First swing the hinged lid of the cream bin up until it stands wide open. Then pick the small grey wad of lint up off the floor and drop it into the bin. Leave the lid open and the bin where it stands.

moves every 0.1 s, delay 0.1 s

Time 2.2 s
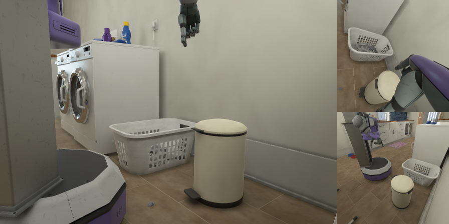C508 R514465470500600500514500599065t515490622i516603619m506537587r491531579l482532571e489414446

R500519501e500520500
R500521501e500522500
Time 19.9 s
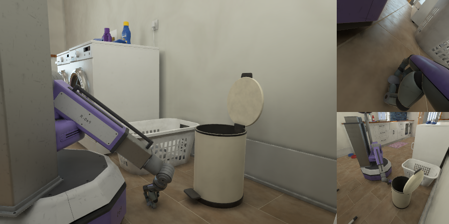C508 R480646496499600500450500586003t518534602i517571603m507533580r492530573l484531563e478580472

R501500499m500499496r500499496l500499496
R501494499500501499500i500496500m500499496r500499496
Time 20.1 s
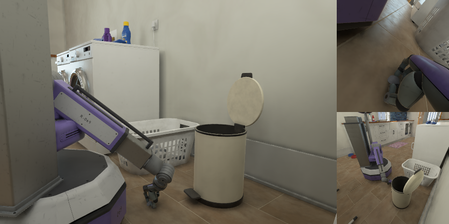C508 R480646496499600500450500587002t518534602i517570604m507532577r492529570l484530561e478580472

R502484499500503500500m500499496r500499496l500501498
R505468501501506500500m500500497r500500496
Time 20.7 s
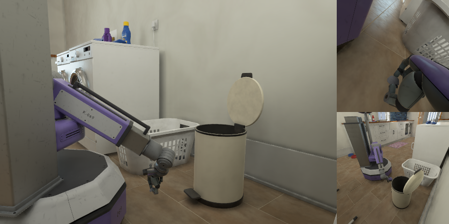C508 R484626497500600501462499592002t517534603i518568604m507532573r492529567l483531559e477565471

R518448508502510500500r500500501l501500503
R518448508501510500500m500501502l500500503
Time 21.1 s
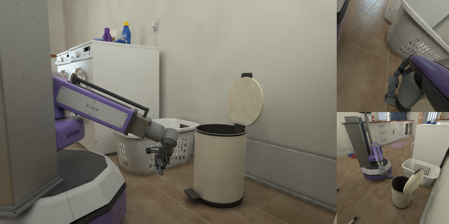C508 R491604500499600503475497597002t517534603i518568604m507533576r492529569l483531561e479547471

R521449509502510500500
R521449509501510500500
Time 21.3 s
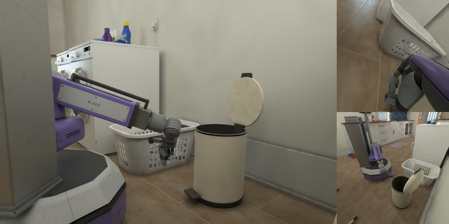C508 R496594502499600505482495598002t517534603i518568604m507533577r492529570l483531562e481539471

R522450510501510500500
R525451510501509500500m500501501r500500499l501500501
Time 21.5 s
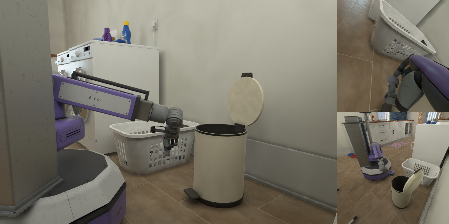C508 R500583504499600505489495599002t517534603i518568605m507533577r491530570l482531562e482531472

R527452510501509499500
R530455510501509499500
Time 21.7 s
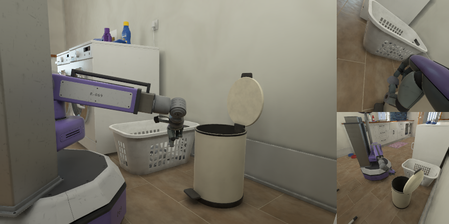C508 R505573506500600505496495600002t517534603i518568605m507533578r492530570l483531562e485523473

R533457511501509500500
R538461511500508500500
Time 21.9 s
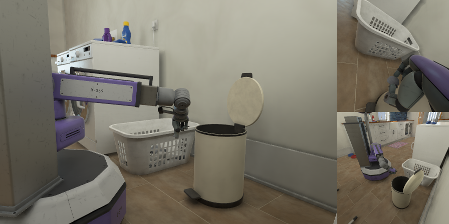C508 R512564508500600506502494600002t517534603i518568605m507534578r492530570l483531562e488515474

R542466511500508500500
R547473512500508499500
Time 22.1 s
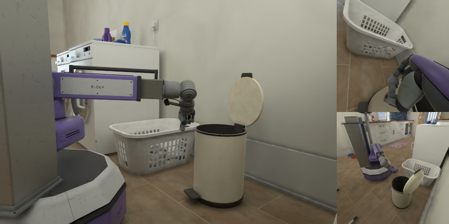C508 R520556510500600505508495600002t517534603i518568605m507534578r492530570l483531562e494509476

R550480512499507499500
R553491512498505499500
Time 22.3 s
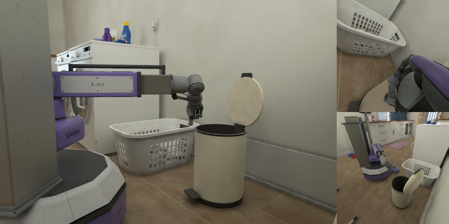C508 R529551513501600505513495599002t517534603i518568605m507534578r492530570l483531562e502504478

R554500511498504500500
R551511510498504500500
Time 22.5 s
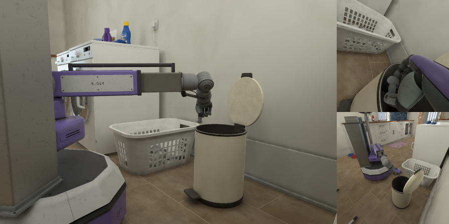C508 R541550515501600503516497599002t517534603i518568605m507534578r492530570l483531562e512501481

R547521509498504499500
R535528506498503499500
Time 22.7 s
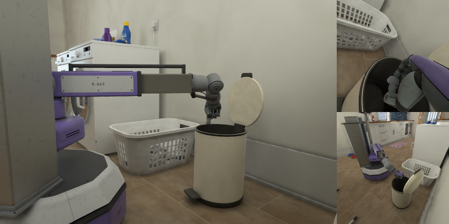C508 R551553517500600502519498598002t517534603i518568605m507534578r492530570l483531562e522503484

R523530504498502499500
R510519502
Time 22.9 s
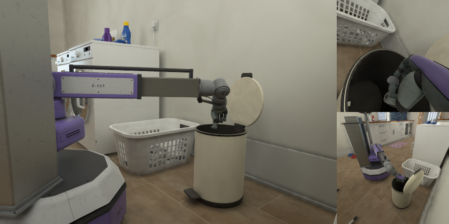C508 R558559518500600501521499598002t517534603i518568605m507534578r492530570l483531562e530507486

R503508501
hold
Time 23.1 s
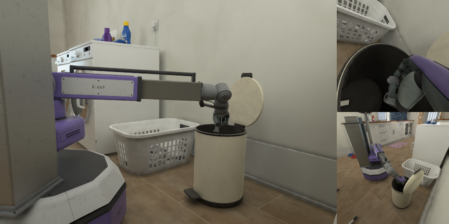C508 R560563518500600500521500598002t517534603i518568605m507534578r492530570l483531562e532511486

R499499500
hold
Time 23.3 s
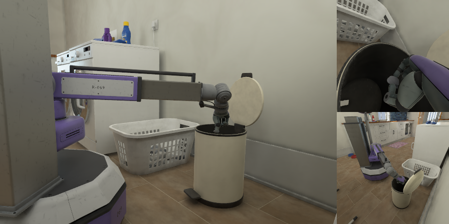C508 R560563518501600500521500598002t517534603i518568605m507534578r492530570l483531562e532511486

hold
Rr500500499
Rr500500499
Rt500499500i500501500r499500500l499500500
Rr499500500l500500499
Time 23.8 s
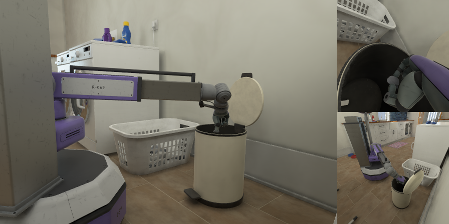C508 R559563518501600500521500598002t517534603i518568605m507534578r492530570l483531562e532511486

Rt500498500i500502500r500500499l501500500
Rt500495500i500503500m500500502r500500502l501500502
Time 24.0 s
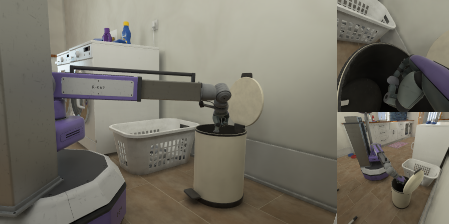C508 R559563518501600500521500598003t517533603i518569605m507534578r491530570l482531562e532511486

Rt500490503i499506500m500501503r500501503l501500504
Rt499488504i498509500m500502506l500501506
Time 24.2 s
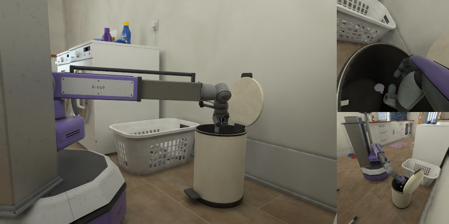C508 R559563518501600500521500598005t517532603i518570605m507534579r491530571l482531562e532511486

Rt499491502i499506500m500502506r500501503l500501506
Rr500501503l500502505
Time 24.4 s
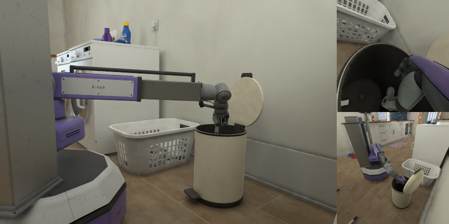C508 R559563518501600500521500598015t517524605i517575605m507535581r491530574l482531565e532511486

Rt500498500i500500501m499501503l500501502
Rt500499500r500500502l500501502
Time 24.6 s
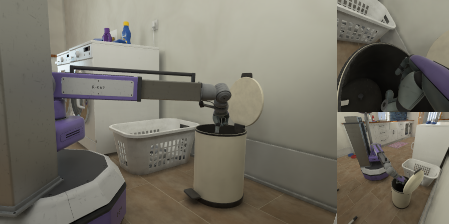C508 R559563518501600500521500598022t517520606i516578605m507536585r491531577l482532569e532511486

R499497500t500497501i500501500
R497484499500502500500t499493503i499504504
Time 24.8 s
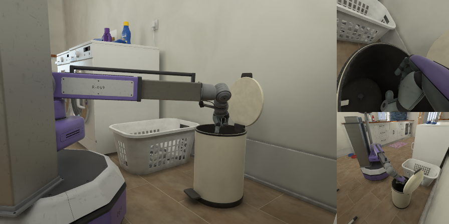C508 R559563518501600500521500598023t517519606i516578605m506536586r491531578l482532569e532511486

R493469497500503500500t498491507i498508509
R482461492500505500500t499489513i499510514
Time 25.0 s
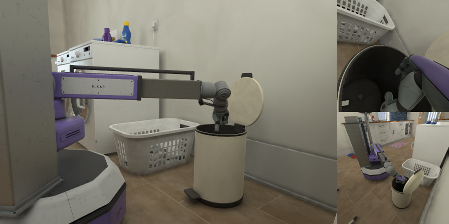C508 R559559518501600500523500597028t516515608i516580607m506536586r491531578l482532570e531509486

R470460487500508500500t499490513i500511512
R461464483500509500500t501489508i501510506
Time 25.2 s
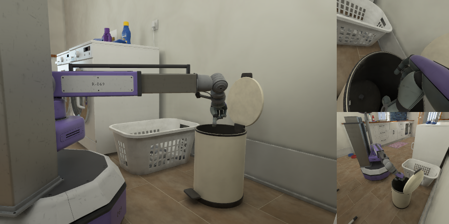C508 R554550516501600500527500596039t515508616i515588617m506536587r491531578l482532570e527502485

R457468481500509501500t501489503i501509500
R455471480500508501500t500488501i500509498
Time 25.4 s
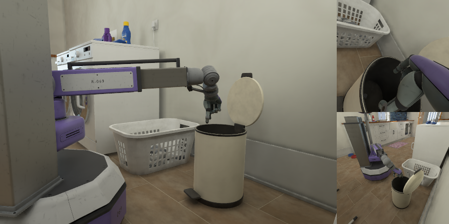C508 R546543512501600500533500594048t516502621i515594621m506536587r491531578l482532570e517496482

R455473481500508501500t500490500i500508498
R459477483500508500500l500500501
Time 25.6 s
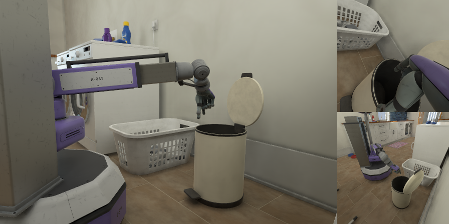C508 R536537508501600500539500592058t516495622i515600619m506536587r491531578l482532570e507491479

R467483485500506500500t499497500
R481490491499503501500
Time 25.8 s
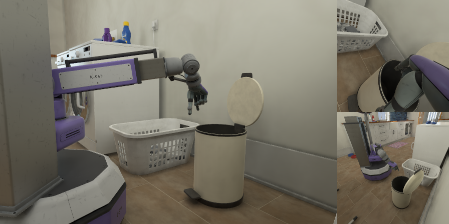C508 R528533505501600500544499590064t516491622i515603619m506536587r491531578l482532570e496487476

hold
hold
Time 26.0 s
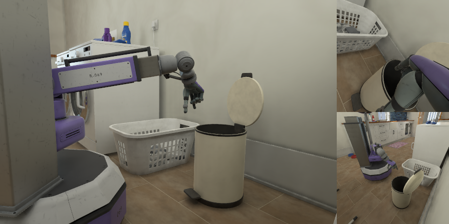C508 R525531503501600500546500589065t515490622i515603619m506536587r491531578l481532570e491486474

R500500501500500500500
hold
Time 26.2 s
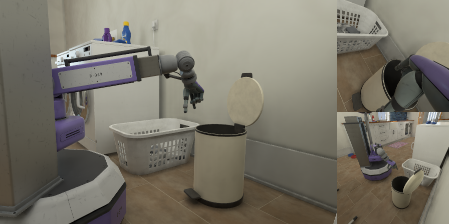C508 R525531503500600500546500589065t515490622i515603619m506536587r491531578l481532570e491485474

hold
hold
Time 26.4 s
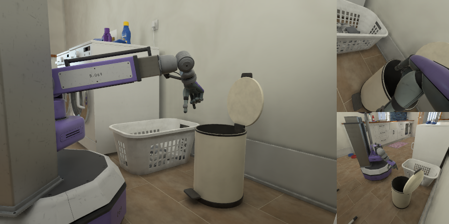C508 R525531503501600500546500589065t515490622i515603619m506536587r491531578l481532570e491485474

hold
hold
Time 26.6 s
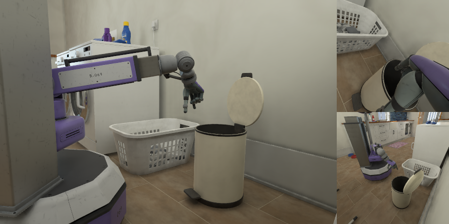C508 R525531503501600500546500589065t515490622i515603619m506536587r491531578l481532570e491485475

hold
hold
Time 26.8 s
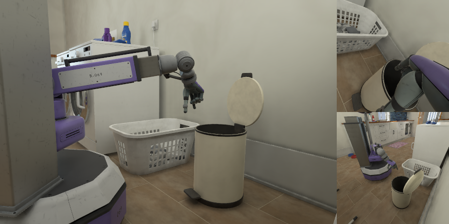C508 R525531503500600500546500589065t515490622i515603619m506536587r491531578l481532570e491485475

done
